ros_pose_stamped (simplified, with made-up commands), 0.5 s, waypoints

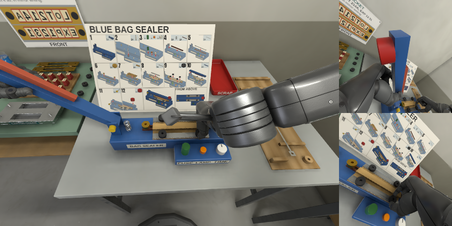R 391 -114 86, -1 0 -100, 100 -9 -1, 9, tips 16 31 124, 15 64 125, 6 45 63, -10 42 56, -22 42 51. L 432 269 243, -3 -99 -17, -100 3 0, 16, tips 15 -24 124, 15 -66 126, 6 -45 62, -10 -43 55, -22 -41 51. Base. Head -4 40. Camera 166 -4 446, 64 -6 -77, -7 -100 1
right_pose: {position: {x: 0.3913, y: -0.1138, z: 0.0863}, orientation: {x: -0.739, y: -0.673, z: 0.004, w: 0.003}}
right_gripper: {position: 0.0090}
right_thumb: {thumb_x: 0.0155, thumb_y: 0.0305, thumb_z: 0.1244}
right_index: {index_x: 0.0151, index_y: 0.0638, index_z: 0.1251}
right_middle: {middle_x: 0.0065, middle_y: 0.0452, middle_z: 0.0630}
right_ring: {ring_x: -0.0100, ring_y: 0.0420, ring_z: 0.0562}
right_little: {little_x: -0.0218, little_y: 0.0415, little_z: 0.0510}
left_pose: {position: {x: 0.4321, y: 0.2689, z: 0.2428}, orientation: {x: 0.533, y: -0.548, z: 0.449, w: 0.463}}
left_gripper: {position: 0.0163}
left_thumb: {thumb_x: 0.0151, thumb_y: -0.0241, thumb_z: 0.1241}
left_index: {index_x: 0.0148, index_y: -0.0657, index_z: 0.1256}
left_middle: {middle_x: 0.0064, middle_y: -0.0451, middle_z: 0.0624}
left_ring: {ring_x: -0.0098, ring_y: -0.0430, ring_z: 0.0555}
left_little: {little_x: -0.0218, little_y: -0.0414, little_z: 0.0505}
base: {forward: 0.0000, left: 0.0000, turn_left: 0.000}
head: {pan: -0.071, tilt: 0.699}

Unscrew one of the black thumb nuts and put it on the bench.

right_pose: {position: {x: 0.3896, y: -0.1137, z: 0.0857}, orientation: {x: -0.377, y: -0.926, z: 0.002, w: 0.000}}
right_gripper: {position: 0.0000}
right_thumb: {thumb_x: 0.0151, thumb_y: 0.0413, thumb_z: 0.1215}
right_index: {index_x: 0.0174, index_y: 0.0520, index_z: 0.1224}
right_middle: {middle_x: 0.0064, middle_y: 0.0450, middle_z: 0.0632}
right_ring: {ring_x: -0.0101, ring_y: 0.0422, ring_z: 0.0561}
right_little: {little_x: -0.0214, little_y: 0.0415, little_z: 0.0509}
left_pose: {position: {x: 0.4317, y: 0.2693, z: 0.2432}, orientation: {x: 0.533, y: -0.548, z: 0.448, w: 0.463}}
left_gripper: {position: 0.0011}
left_thumb: {thumb_x: 0.0183, thumb_y: -0.0390, thumb_z: 0.1202}
left_index: {index_x: 0.0170, index_y: -0.0502, index_z: 0.1206}
left_middle: {middle_x: 0.0064, middle_y: -0.0452, middle_z: 0.0623}
left_ring: {ring_x: -0.0099, ring_y: -0.0432, ring_z: 0.0551}
left_little: {little_x: -0.0214, little_y: -0.0414, little_z: 0.0506}
base: {forward: -0.0002, left: -0.0001, turn_left: 0.000}
